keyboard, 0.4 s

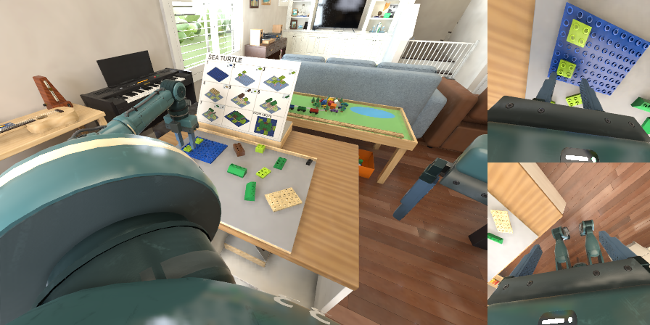R 260 218 107, 0 100 0, 61 0 -79, 110. L -221 411 599, 2 100 1, 94 -1 -34, 45. Base. Head 52 40. Camera 465, 0 64 77, 100 0 0

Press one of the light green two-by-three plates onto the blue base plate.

L> d12 r1 s57 q27
